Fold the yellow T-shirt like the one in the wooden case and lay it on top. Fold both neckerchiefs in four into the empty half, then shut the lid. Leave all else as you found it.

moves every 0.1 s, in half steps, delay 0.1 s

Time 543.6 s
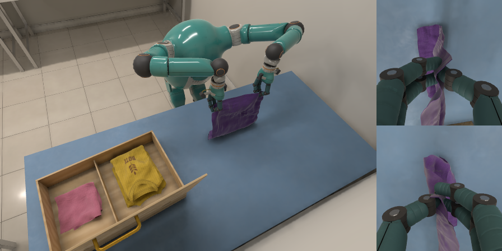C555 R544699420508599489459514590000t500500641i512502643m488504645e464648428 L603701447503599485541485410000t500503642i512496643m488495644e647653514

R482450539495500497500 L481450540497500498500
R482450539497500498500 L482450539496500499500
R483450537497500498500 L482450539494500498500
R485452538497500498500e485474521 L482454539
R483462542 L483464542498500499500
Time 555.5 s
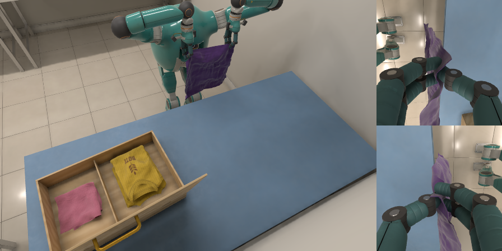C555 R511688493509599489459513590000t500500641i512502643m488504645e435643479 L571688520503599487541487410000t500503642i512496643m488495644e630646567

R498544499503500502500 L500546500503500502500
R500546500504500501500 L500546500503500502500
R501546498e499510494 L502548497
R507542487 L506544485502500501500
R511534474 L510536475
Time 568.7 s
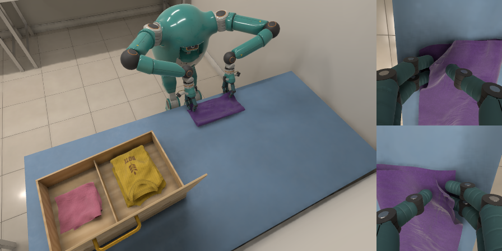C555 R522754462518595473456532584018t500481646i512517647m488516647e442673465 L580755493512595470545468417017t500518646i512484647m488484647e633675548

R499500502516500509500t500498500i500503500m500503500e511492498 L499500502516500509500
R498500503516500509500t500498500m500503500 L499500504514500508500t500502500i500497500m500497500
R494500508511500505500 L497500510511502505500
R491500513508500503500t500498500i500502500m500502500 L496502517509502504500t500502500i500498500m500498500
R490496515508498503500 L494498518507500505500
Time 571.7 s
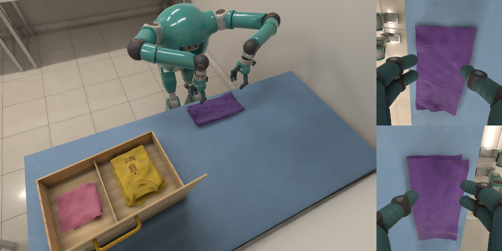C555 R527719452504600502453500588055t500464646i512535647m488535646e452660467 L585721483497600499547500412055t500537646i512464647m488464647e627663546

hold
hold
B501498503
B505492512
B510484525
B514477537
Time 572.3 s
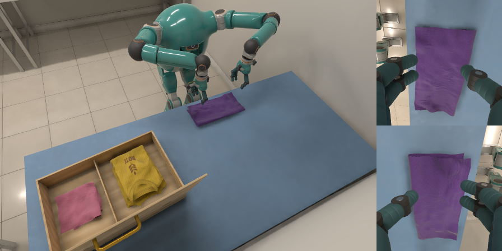C555 R530719450504600502449500586055t500464646i512535647m488535646e454660462 L587721484497600498550500414055t500537646i512464647m488464647e627663548

B517472544
B519471547
B518472545
B515476539
B511482529
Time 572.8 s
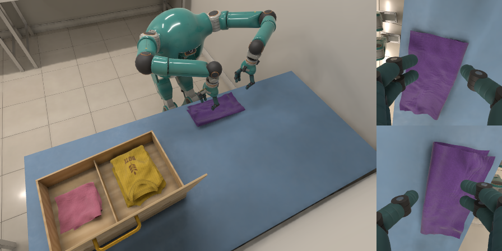C555 R543719441503600503436500577055t500464646i512535647m488535646e466660441 L593721483498600498564500423055t500537646i512464647m488464647e622663554

B506489517
R500498503
hold
hold
hold
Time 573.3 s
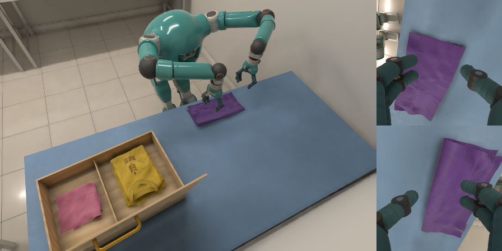C555 R545719440503600503434500575055t500464646i512535647m488535646e468660437 L595721484498600498566500425055t500537646i512464647m488464647e621663555

hold
hold
hold
R502502501500496500500 L493502503500496500500
R504504501500494500500 L486504502500494500500
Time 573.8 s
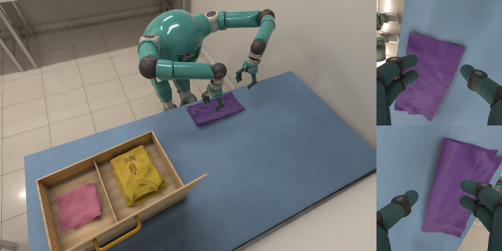C555 R545719440503600503433500574055t500464646i512535647m488535646e469660437 L594721484498600498567500426055t500537646i512464647m488464647e621663555

R506506502500490500500 L480506503500490500500
R506506502500488500500 L478506504499488502500
R508508503502486501500 L474508506500486503500
R508508503502484501500 L470508508500484503500
R510510503500480503500 L464510509499480502500
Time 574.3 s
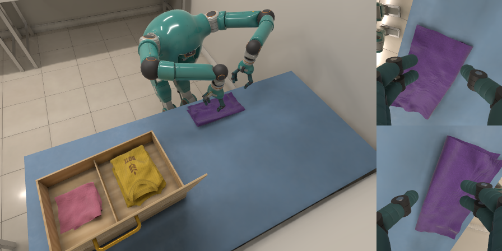C555 R547721440502600504425499566055t500464646i512535647m488535646e471662437 L588723485497600498575501434055t500537646i512464647m488464647e621663554

R510510503499478502500 L460510508499478502500
R512512504500478500500 L457512509500478503500
R514514505502476501500 L455514507500476503500
R515514506502474501500 L458514504500474503500e490492486
R517514507500472500500 L462514502502474501500
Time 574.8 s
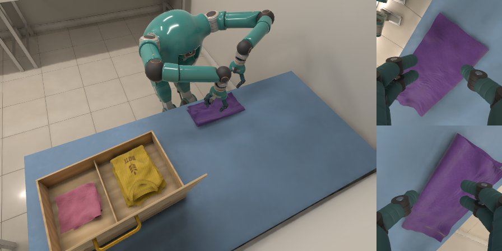C555 R551724441500600505412498547055t500464646i512535647m488535646e476664437 L576726487496600496588502453055t500537646i512464647m488464647e620662551

R517514510500472500500 L465514497500472500500
R517514510500472500500 L467514494500470500500
R519514511500470500500 L467514491500470500500
R521514512500470500500 L468514490500470500500
R521514512500470500500 L469514492499470502500
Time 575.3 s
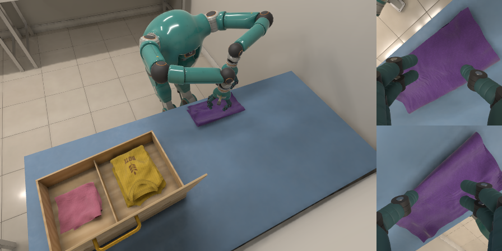C555 R556728444499600505402498521055t500464646i512535647m488535646e482667438 L567730485498600496598501478055t500537646i512464647m488464647e616661545

R519514511500470500500 L469514492499470502500
R519514511500470500500 L469514492500470500500e480494473
R519516511500470500500 L469516492500470500500e479490475
R515518513500472500500 L473518490500470500500e483496478
R512522514500472500500 L480522490500472500500
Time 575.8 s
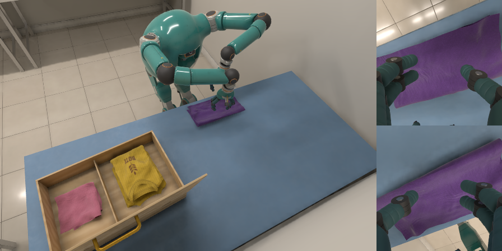C555 R561733448497600504400498494055t500464646i512535647m488535646e488670439 L559734483499600495600502507055t500537646i512464647m488464647e611660538

R510522514500472500500 L484522488499474502500
R508522513500476500500 L487522488499476502500
R508522513500478500500 L488522489500476500500
R507520510500478500500 L488520489500478500500
R506518509500480500500 L488518489500480500500
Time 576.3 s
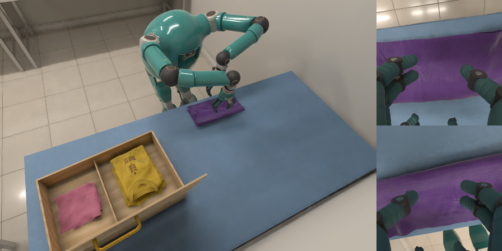C555 R563738451497600503404498471055t500464646i512535647m488535646e491674440 L555740480500600494596502529055t500537646i512464647m488464647e608662533

R506516509500482500500e509500504 L490516490500482500500
R506514509500484500500e509500504 L492514494500486500500
R505512506500488500500 L493512495500488500500
R504510505500490500500 L493510495500490500500
R502506504500492500500 L496508495500492500500
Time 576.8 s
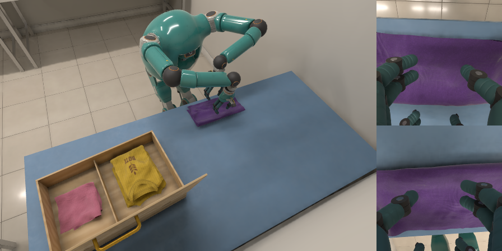C555 R564742453496600503409498458055t500464646i512535647m488535646e493675440 L553744478501600495591502542055t500537646i512464647m488464647e605664529

R500504503
L500502500
hold
hold
R500506500 L500506500
R500514500 L500514500
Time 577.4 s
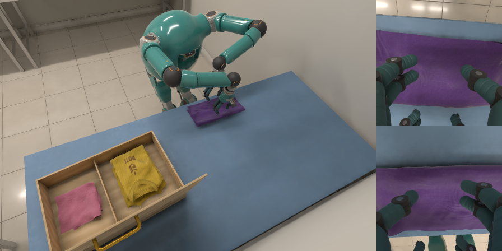C555 R564743453496600503410498456055t500464646i512535647m488535646e493676440 L552745478501600495590502544055t500537646i512464647m488464647e605665529

R500522500 L501522498
R500528500 L501526498e497510493
R500532500 L500530497e497508493
R500532500 L500532497
R499532502 L501532498
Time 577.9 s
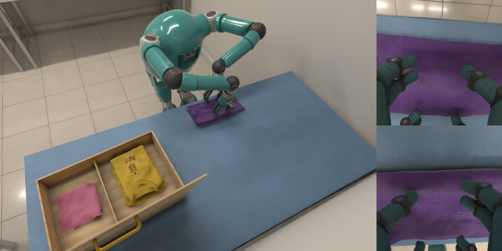C555 R564751453496600503410498456055t500464646i512535647m488535646e494679440 L552752478501600495590502544055t500537646i512464647m488464647e605668527

R500528500 L501528498
R500522500 L501524498
R500516500 L500516500
L499508502
R499506502500498500500
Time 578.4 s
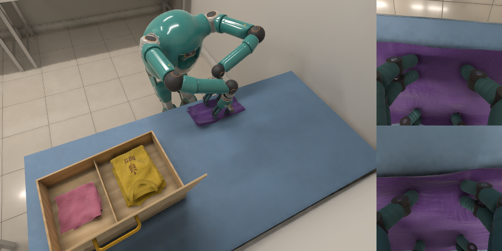C555 R565755454496600503410498456054t500464645i512535647m488535646e495682440 L553757477501600494590502544055t500537646i512464647m488464647e604671526

L500504500
R498504499t500499500
Rt500501500i500499500 Lt500499500i500501500m500501500
Rt500505499i500496499m500496499 Lt500494499i500505499m500505499
Rt500510499i500492499m500492499 Lt500488497i500509498m500509498
Rt500514498i500490499m500490499 Lt500484497i500512498m500512498
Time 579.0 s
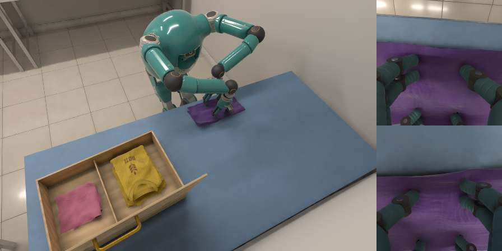C555 R565756454497600503410498456047t500468645i512532646m488532646e494682440 L553757477501600495590502544046t500532645i512468646m488469646e604671526

Rt500513498i500490499m500490499 Lt500487497i500511498m500511498
Rt500509498i500492499m500492499 Lt500493499i500507499m500507499
Rt500504499 Lt500498500i500504500m500503500
Rt500499501i500499500m500499500 Lt500502502i500500501m500499501
Rt500494502i500504501m500504501 Lt500507503i500495502m500495502
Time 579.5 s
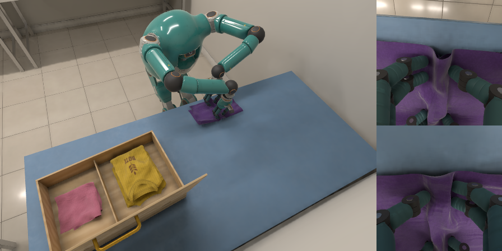C555 R564756453496600503410498456025t500480643i512522645m488522645e494682440 L553758477501600495590502544025t500521643i512478645m488478645e605671526

Rt500491503i500506502m500507502 Lt500509503i500493502m500493502
Rt500491502i500506501 Lt500509502i500493502m500494501
Rt500491502m500504501 Lt500507501i500494501
R500504500t500492501 Lt500506501
Li500496501
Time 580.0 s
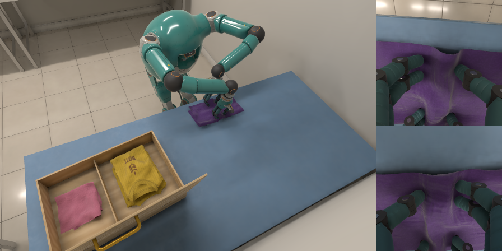C555 R564755453496600503410498456041t500471645i512529647m488528647e494682440 L553757477501600495590502544041t500530645i512471646m488471647e604671526

Rt500497501m500499500 Lt500502500i500499500
Rt500506499i500495499m500495499 Lt500494499i500505499m500505499
Rt500514497i500490498m500490498 Lt500486497i500510498m500510498
Rt500520494i500485496m500485496 Lt500480494i500515496m500514496
Rt500518494i500486496m500486496 Lt500481494i500515496m500514496
Rt500510497i500491498m500491498 L500502500t500490497i500510498m500509498
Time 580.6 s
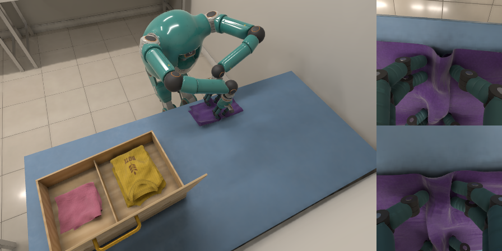C555 R564756453496600503410498456016t500485641i512518644m488517644e494682440 L553758477501600495590502544016t500515642i512481644m488482644e605671526

Rt500502501i500496500m500497500 Lt500499501i500503501m500503501
Rt500496503i500501502m500502502 Lt500504503
Rt500491505i500506503m500507503 Lt500504503i500498502m500498502
Rt500488504i500509503m500509503 Lt500504503
Rt500489503m500508502 Lt500503502i500498502
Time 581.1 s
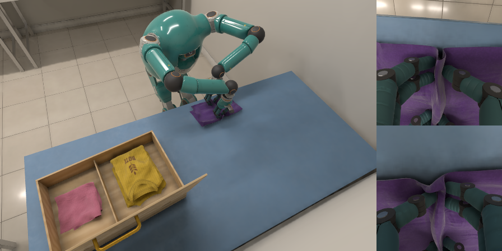C555 R564756453496600503410498456014t500485643i512516645m488516645e494682440 L553758477501600495590502544009t500513643i512487644m488486645e605671526

Rt500490502i500506501 Lm500499501
Rt500495502i500501501m500500501 Lt500502501i500498501m500499501
Rt500501501i500498500m500497500 Lt500503501i500497501m500498501
Rt500508498i500493498m500493498 Lt500504501i500495501m500496501
Rt500514495i500489496m500489496 Lt500505501i500494502m500495501
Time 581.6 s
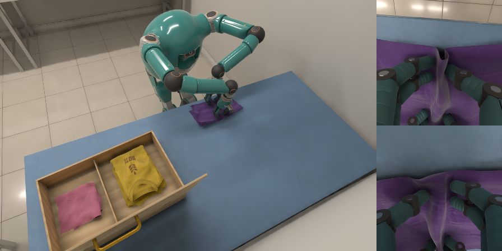C555 R565755453497600503410498456024t500479645i512521646m488520647e494682440 L553758477501600495590502544014t500516645i512486645m488485646e605671526

Rt500511496i500491497m500491497 Lt500505501i500494502
Rt500504499i500496499m500496499 Lt500505501i500494502
Rt500499501i500500501 Lt500501500i500497501m500501500
Rt500498502m500501501 Lt500495499i500502500m500504499
Rt500497502i500502502 Lt500490497i500505499m500507498
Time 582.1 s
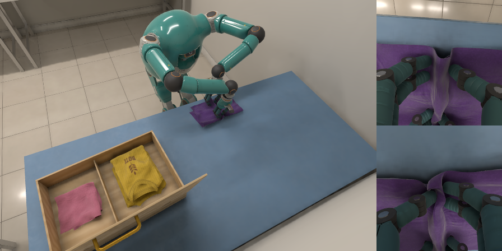C555 R564756453496600503410498456008t500488643i512513644m488513644e494682440 L553757477501600495590502544020t500520645i512483646m488482646e605671526

Rt500497502m500502502 Lt500487496i500509498m500509497
Rt500499501i500500501m500500501 Lt500488496i500509497m500509497
R500502500t500502500i500498500m500497500 Li500508498m500507498
R500504500t500504499i500496499m500496499 L500502500t500494498m500506499
Rt500508497i500493498m500492497
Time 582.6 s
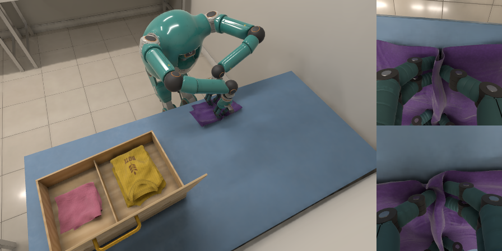C555 R564756453496600503410498456008t500488644i512512645m488512646e494682440 L553758477501600495590502544001t500508642i512491644m488490644e605671526

R500504500t500512495i500491497m500490496 L500502500t500493497i500506498m500506498
R500504500t500515493i500488496m500487495 Lt500490496i500508497m500509497
Rt500516492i500487495m500486494 L500504500t500487494i500511496m500511496
R500504500t500519490i500485493m500484493 Lt500480489i500516493m500516492
Rt500521488i500483492m500483492 Lt500479488i500517492m500518491
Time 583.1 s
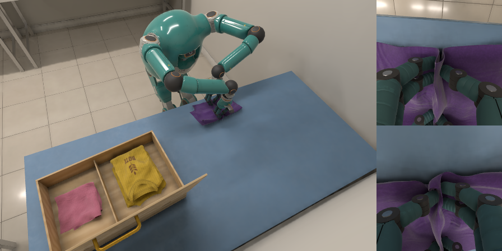C555 R564756454496600502410498456000t500492642i512508644m488509644e494682440 L553758477501600494590502544000t500508642i512491644m488491645e605672526

Rm500482491 L500506500t500478487i500518492
Rt500521487i500482491m500481491
R501506498 Lm500519491
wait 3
R500500500 L502502501
R500496500 L502496501
R501488498 L500488500
R501480498 L500482500i500519491
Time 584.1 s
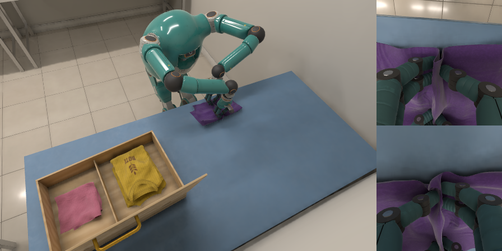C555 R564755454496600503410498456000t500493642i512508644m488508645e494682440 L553757477501600495590502544000t500508642i512491645m488491645e605671526

R500476500 L499478502
R500476500t500522487 L499476502
R501472498 L500470500
R501468498 L500468500
R500466500 L500466500e500476507
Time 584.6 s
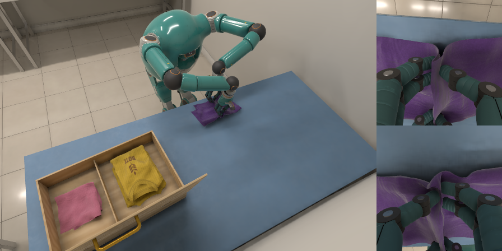C555 R564748453496600502410498456000t500493642i512508644m488508645e494678440 L553749477501600494590502544000t500508642i512491645m488491645e605667528

R500464500e499486502 L500464500e497476508
R501462498e497480500 L498462499e500474507
R500466500 L499464502
R503454500 L500456500
R500458500500502500500 L500460503
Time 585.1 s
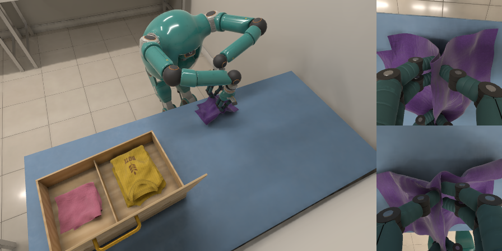C555 R565737454496600502411498455000t500493642i512508644m488508645e493673441 L553739477501600494590502544000t500508642i512491645m488491645e605661530

R500460500 L499458502
R501458498 L500458500
R501458498 L500460500
R501460498 L499460502
R501462498 L499460502
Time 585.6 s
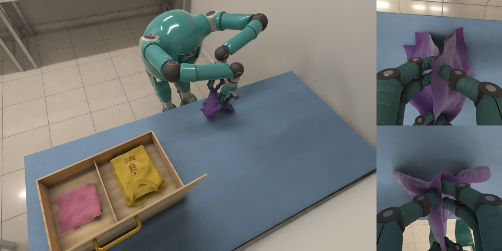C555 R565726453496600503410498456000t500493642i512508644m488508645e493667442 L553728478501600494590502544000t500508642i512491645m488491645e604656533

R500464500 L499462502e496478509
R501466498 L499466502e494478508
R501466498 L499468502
R501470498 L499472502
R501474498 L499474502
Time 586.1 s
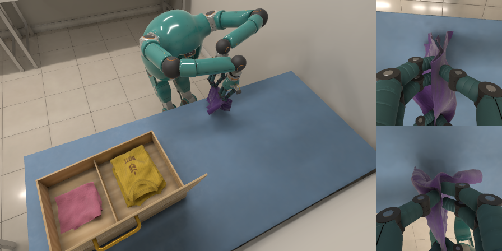C555 R564717454496600503410498456000t500493642i512508644m488508645e492663443 L553718478501600494590502544000t500508642i512491645m488491645e603652534

R501478498 L499478502
R501482498 L500480500
R501486498 L500484500
R501488498 L499488502
hold
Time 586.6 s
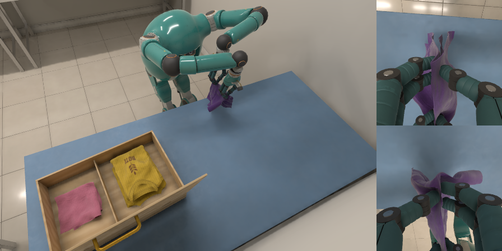C555 R564712453496600503410498456000t500493642i512508644m488508645e493661444 L553713477501600494590502544000t500508642i512491645m488491645e603650535

hold
hold
hold
hold
hold
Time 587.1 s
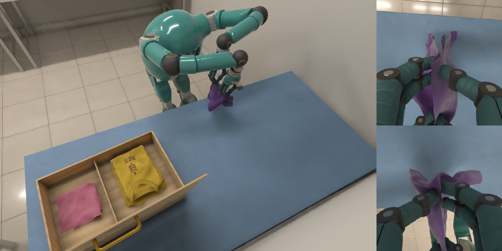C555 R564711453496600503410498456000t500493642i512508644m488508645e493661444 L553713477501600494590502544000t500508642i512491645m488491645e603650535

hold
hold
hold
hold
hold
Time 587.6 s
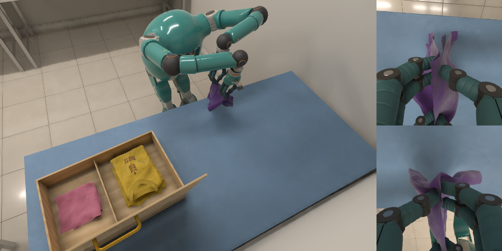C555 R564711453496600503410498456000t500493642i512508644m488508645e493661444 L553713478501600494590502544000t500508642i512491645m488491645e603650535

hold
hold
R500498497500502500500 L502500501500502500500
R498496496500506500500 L502498501500506500500
R495496497500510500500 L502496501500508500500
